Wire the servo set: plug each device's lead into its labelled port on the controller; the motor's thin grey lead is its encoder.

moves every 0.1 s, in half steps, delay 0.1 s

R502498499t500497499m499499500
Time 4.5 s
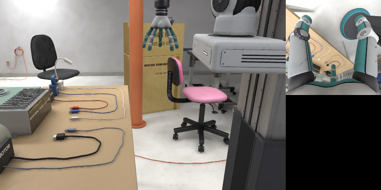C518 R523531541500600500495500400158t500410647i585472647m553573647r447573647l415472647e558402471

Rt500483490m497496501
Rt500479487m491487505
Rt500480486m491487504
Rt500484488m491487504
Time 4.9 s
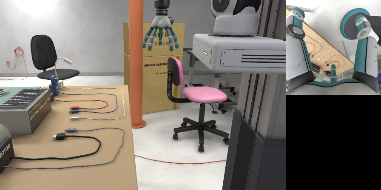C518 R524531541500600500495500400158t500391635i585472647m546564650r447573647l415472647e558402471

Rm490487503
Rt500495495m490487502
Rm490487501
Rm490487500
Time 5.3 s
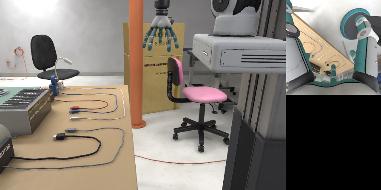C518 R524531541500600500495500400158t500382627i585472647m535549653r447573647l415472647e558402471

Rm491487499
Rm491487499
Rm491487498
Rm491487497
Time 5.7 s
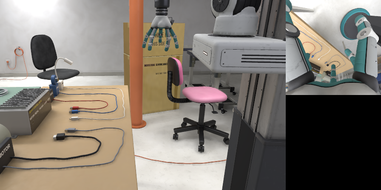C518 R524531541500600500495500400151t500382627i585472647m525534652r447573647l415472647e558402471

Rm491487496
Rm491488495
Rm491488495
R501498497m491488494
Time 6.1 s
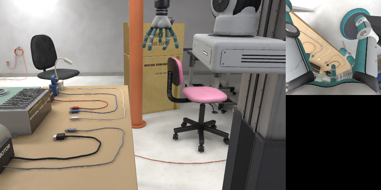C518 R524531541500600500495500400139t500382627i585472647m514520647r447573647l415472647e558402471

Rm492489493
Rm492489493
Rm492489492
Rm493490491
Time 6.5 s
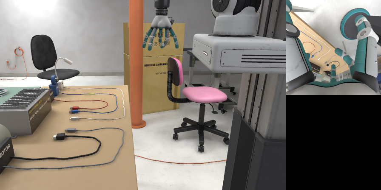C518 R524531541500600500495500400128t500382627i585472647m505507639r447573647l415472647e558402471

Ri500500499m493490491r500500499l500500499
Ri486505504m493491490r509488504l514505504
Ri485505505m494491490r509487505l515505505
Ri485505504m494492489r509487504l515505504
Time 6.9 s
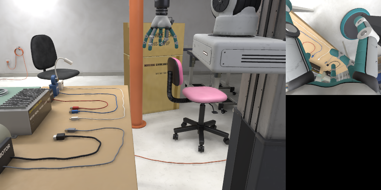C518 R524531541500600500495500400120t500382627i577475649m497495628r453565649l423475649e558402471

Ri485505503m494492489r510487503l515505503
Ri484505502m495493488r510487502l516505502
Ri484505501m495493488r510487501l516505501
Ri484505501m496494488r509487501l516505501
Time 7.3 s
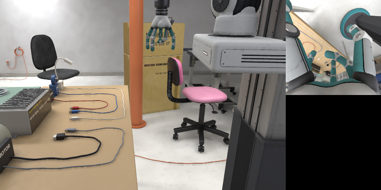C518 R524531541500600500495500400115t500382627i559481652m490487614r464550652l441481652e558402471

Ri485505500m496495489r509487500l515505500
Ri485505499m498497491r509487499l515505499
Ri485505498m499499493r509487498l515505498
Ri485505497m500500494r509487497l515505497
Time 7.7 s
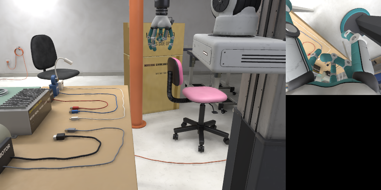C518 R524531541500600500495500400107t500382627i542486652m487482603r474536652l458486652e558402471

Ri485505497m500500495r509487497l515505497
Ri486504496m500500495r509488496l514505496
R499502503502500499500i488504497m500500495r508490497l514505495
R497506511504498500500m500501495l514504494
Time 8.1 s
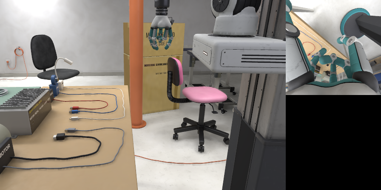C518 R523531541500600500495500400095t500382627i525492648m487482597r484522648l475492648e558402471

R492512521509494499500l514504494
R488520533515492498500l513504493
R482526544517490497500l513504492
R473532552522486498500l512504492
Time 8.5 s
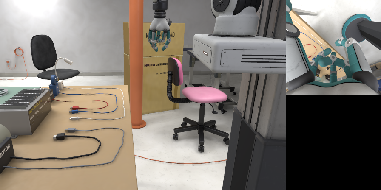C518 R521535548502600509501509400092t500382627i521493647m487483593r487518647l491497640e555405475

R461536559526482500500l512504491
R449540562527480502500l510504492
R436544560529476506500l510503493
R421548555531470509500l509503494
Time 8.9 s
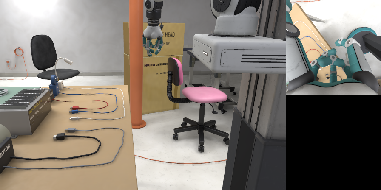C518 R510544562498596528515528405092t500382627i521493647m487483593r487518647l503501630e548411483

R407550547529466513500l508503494
R394552534527464517500l507502494
R385556519522460521500
R377558498519456524500l503501497
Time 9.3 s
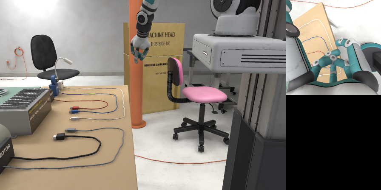C518 R488555570479588542534547418092t500382627i521493647m487483593r487518647l512504624e538421491

R374560478513454525500
R375560457507454526500
R382562434501452528500
R393560418496454528500
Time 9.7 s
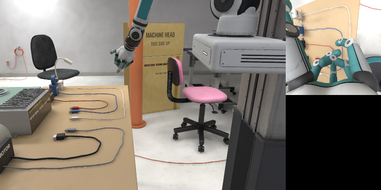C518 R460569562451580534550558436092t500382627i521493647m487483593r487518647l512504624e527434497

R408556406491456527500
R422552400487456524500
R439548397485460521500
R455542399485464518500
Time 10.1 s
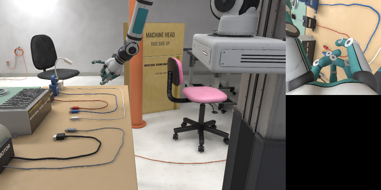C518 R442580541431572510558562447092t500382627i521493647m487483593r487518647l512504624e519446499

R467536408485468514500
R479528419484474512500
R487522433486480508500
R494514452490484506500
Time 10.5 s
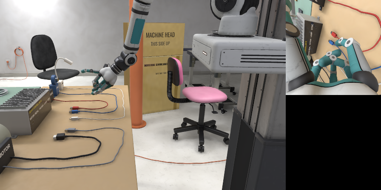C518 R437587523426566489563562452092t500382627i521493647m487483593r487518647l512504624e515454499

R497506472494490506500
R501502486
hold
hold
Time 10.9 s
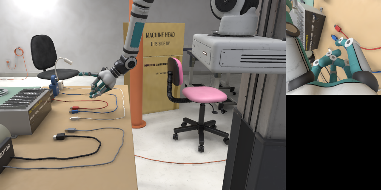C518 R436588519425564484563562454092t500382627i521493647m487483593r487518647l512504624e514455499

hold
R495506496
R487518489
R478530483
R473536479499498498500
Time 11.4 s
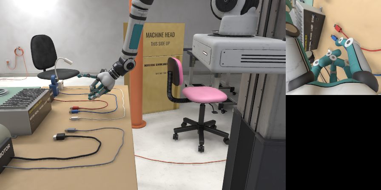C518 R433592518425564484563562454092t500382627i521493647m487483593r487518647l512504624e511459499

R474534481
R479528485
R487518489
R493510493
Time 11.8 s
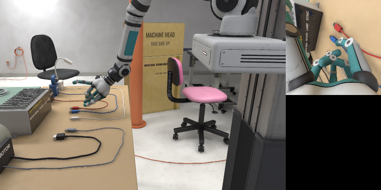C518 R428598515426565483564561454092t500382627i521493647m487483593r487518647l512504624e508466497

hold
hold
hold
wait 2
R491504496
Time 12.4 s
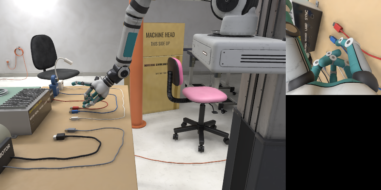C518 R428599514426565483564561454092t500382627i521493647m487483593r487518647l512504624e508466497

R480510494
R466518490
R460524489503500501500
R463524490
